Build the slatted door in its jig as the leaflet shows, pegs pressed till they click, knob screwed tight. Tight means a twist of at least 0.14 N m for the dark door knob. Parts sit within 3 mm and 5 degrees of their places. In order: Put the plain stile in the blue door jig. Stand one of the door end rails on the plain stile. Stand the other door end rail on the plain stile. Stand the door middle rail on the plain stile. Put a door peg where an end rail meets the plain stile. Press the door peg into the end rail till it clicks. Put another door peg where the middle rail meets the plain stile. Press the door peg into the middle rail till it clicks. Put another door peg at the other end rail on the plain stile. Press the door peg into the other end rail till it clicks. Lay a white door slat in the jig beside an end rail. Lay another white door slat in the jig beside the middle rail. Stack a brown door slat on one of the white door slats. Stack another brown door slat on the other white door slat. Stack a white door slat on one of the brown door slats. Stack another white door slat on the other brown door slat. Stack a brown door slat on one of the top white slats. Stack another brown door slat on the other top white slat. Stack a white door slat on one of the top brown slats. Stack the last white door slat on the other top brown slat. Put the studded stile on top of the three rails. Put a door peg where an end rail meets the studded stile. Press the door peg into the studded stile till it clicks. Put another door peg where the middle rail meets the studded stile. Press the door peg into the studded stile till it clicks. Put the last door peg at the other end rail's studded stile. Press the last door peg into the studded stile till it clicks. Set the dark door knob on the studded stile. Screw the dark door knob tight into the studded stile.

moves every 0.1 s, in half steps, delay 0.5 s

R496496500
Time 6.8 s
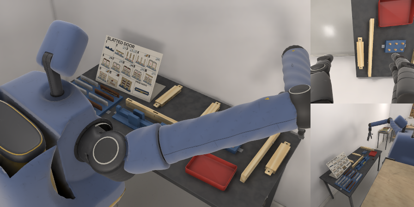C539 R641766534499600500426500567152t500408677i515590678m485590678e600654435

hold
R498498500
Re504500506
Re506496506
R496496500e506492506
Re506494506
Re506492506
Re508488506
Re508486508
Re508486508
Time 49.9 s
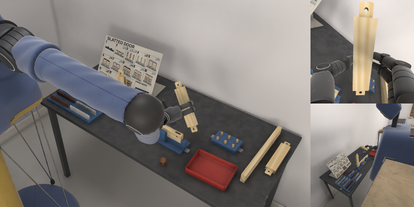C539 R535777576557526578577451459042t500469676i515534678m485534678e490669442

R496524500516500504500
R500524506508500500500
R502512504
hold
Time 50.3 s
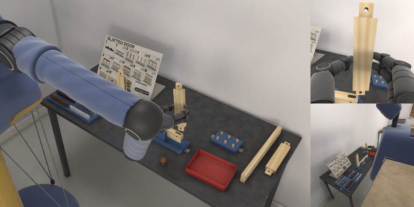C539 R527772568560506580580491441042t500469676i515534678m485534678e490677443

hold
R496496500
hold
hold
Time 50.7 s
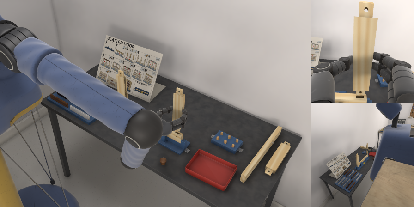C539 R527777568560500580580500440042t500469676i515534678m485534678e490684444

R498498500t500524492i500478493m500478493
hold
R498498500
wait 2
R498504502500504500500
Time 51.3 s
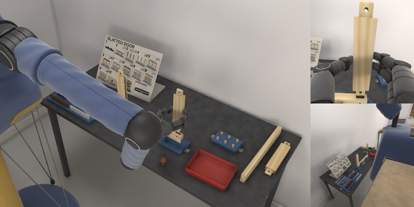C539 R527777568560500580580500440042t500469676i515534678m485534678e490685444

R500514506500508500500
R500516506500508500500
R500512504500508500500
hold
hold
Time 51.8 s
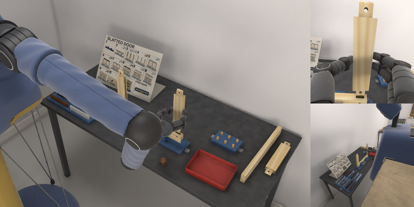C539 R527778568560500580580500440042t500468676i515533678m485533678e490686444

R498496500
hold
R498498500e502502504
R498504500e502510508
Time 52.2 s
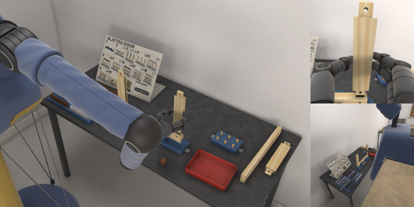C539 R528781569564500576576500436042t500468676i515533678m485533678e490692446

R498508502502498498500e502514508
R498514500
R498516500
R496522498
R496526500
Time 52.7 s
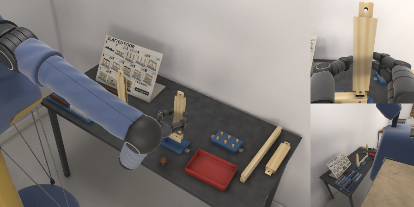C539 R528782569565500576576500435042t500468676i515533678m485533678e490692446

R498526500
R498520500
R498510500
hold
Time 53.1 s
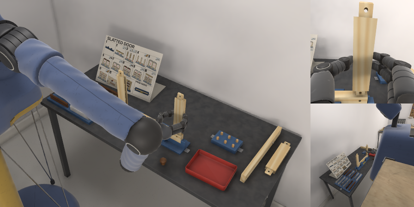C539 R528785569564499577577500436042t500468676i515533678m485533678e490695447

hold
Rt500512497i500489498m500489498
Rt500499500i500499500m500499500
Rt500499500i500501500m500501500
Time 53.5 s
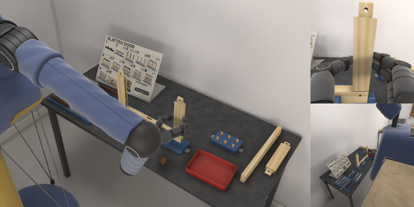C539 R528791569564499577577500436042t500468676i515533678m485533678e489700448

Rt500498500i500503500m500503500
Rt500497500i500504500m500504500
Rt500492500i500507500m500507500
R496496500t500491500
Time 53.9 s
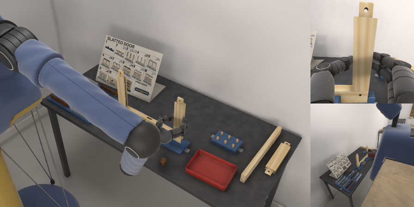C539 R528791569564499577577500436043t500468676i515534678m485533678e489700449

Rt500494500i500503500m500503500
Ri500501500m500501500
hold
R490496490
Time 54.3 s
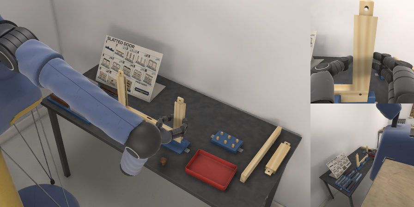C539 R528791569564499577577500436052t500463676i515538678m485538678e489700449

R476496472
R470498462
R472498464
R480498476
hold
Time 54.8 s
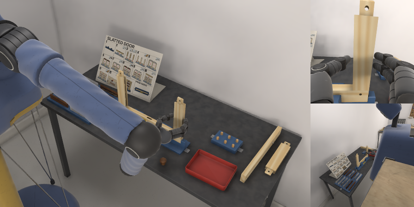C539 R528791569564499577577500436061t500457676i515541678m485541678e489700448

hold
hold
B500499500
B500496500
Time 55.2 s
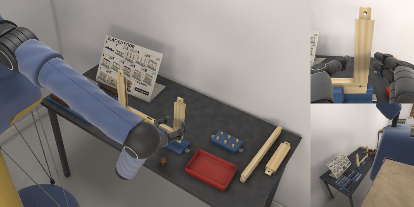C539 R523791563564499577577500436061t500457676i515541678m485541678e488699447

B500491500
B500486500
B500481501
B500476501
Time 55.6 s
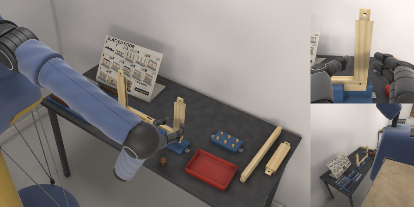C539 R523791561564499577577500436061t500457676i515541678m485541678e488699446

B500471501
B500468500
B500464500
B499461501
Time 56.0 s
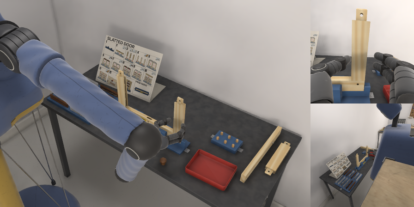C539 R526791559564499577577500436061t500457676i515541678m485541678e493699443

B499458501
B500457501
B500455501
B500454501
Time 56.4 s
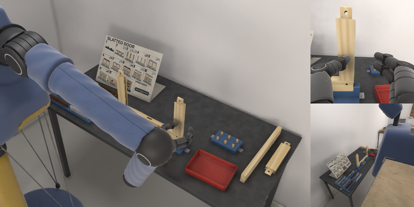C539 R534791553564499577577500436061t500457676i515541678m485541678e500699438

B500454501
B500455500
B499456500
B499457501
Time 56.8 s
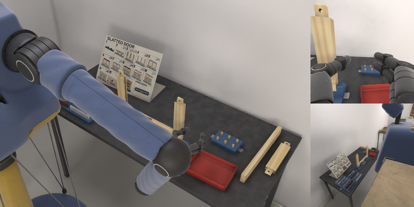C539 R547791543564499577577500436061t500457676i515541678m485541678e514699428

B500459501
B500461501
B500465501
B500469501
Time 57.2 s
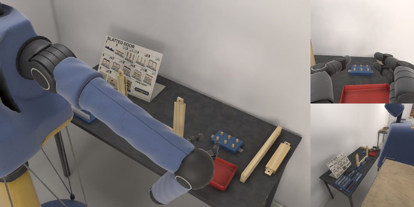C539 R564791531564499577577500436061t500457676i515541678m485541678e533699414

B500473500
B499477500
B500481500
B500486500
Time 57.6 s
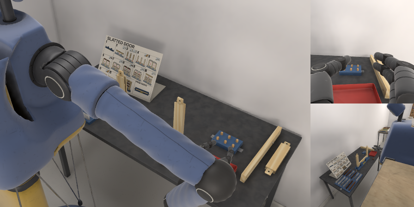C539 R578791521563499577577500437061t500457676i515541678m485541678e546699405

B500492500
hold
hold
hold
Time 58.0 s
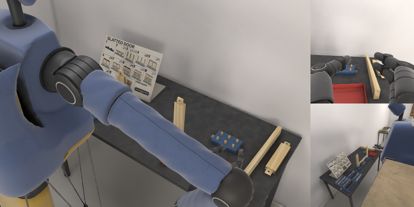C539 R585791515563499578578500437061t500457676i515541678m485541678e552698400

hold
hold
R510502504486500492500
R522506510470498484500
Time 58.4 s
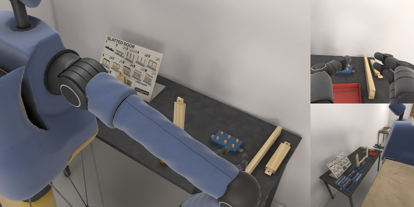C539 R588791513563499578578500437061t500457676i515541678m485541678e555699398

R536510518452496474500
R544514522436492468500
R552516526428488466500
R554516524428482466500
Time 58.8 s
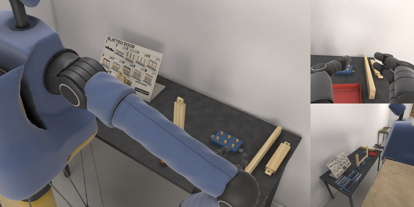C539 R588791513563499577577500437061t500457676i515541678m485541678e555699398

R552516522428478468500
R552514522428474468500
R550512522428470470500
R552512522430466470500
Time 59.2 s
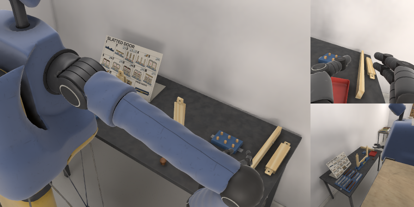C539 R597795517562515577576462447061t500457676i515541678m485541678e558687397

R550512522432462472500
R550512520434458476500
R550512520434454478500
R548512520436452480500
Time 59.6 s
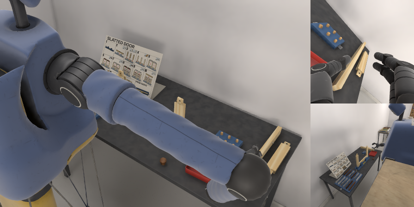C539 R607800522557535574568429481061t500457676i515541678m485541678e558679396

R546512520438450482500
R546512520440446484500
R546512522442444488500
R546512522442442492500e534560574
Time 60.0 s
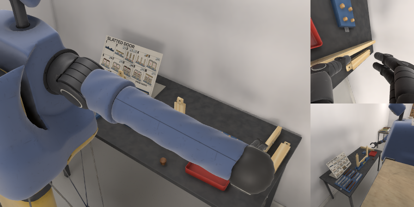C539 R619805527547560565545420541062t500457676i515541678m485541678e560673397

R546508520444438494500e538562590
R548506522442432496500
R546504524446432502500
R542506522450434506500
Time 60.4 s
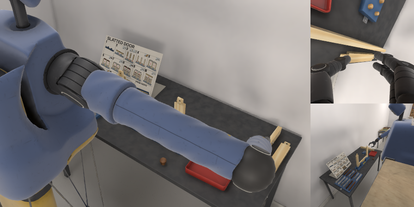C539 R629809531535579551510443582062t500457676i515541678m485541678e563681404

R542506522454436510500
R536508522458438512500
R528514518466448512500
R522520514474460510500
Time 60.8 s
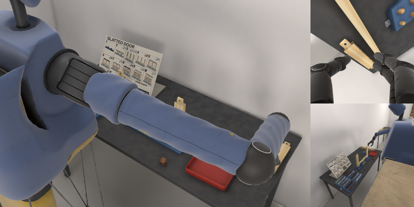C539 R638811534523591534473473592062t500457676i515541678m485541678e569689417

R512528506484478506500
R502528502492492502500
R498520498
hold
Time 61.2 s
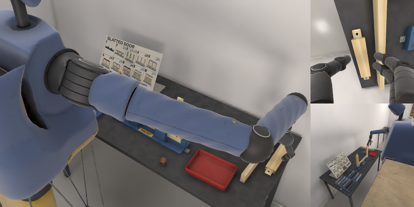C539 R648813537504600509429497571062t500457676i515541678m485541678e577698452

hold
hold
hold
hold
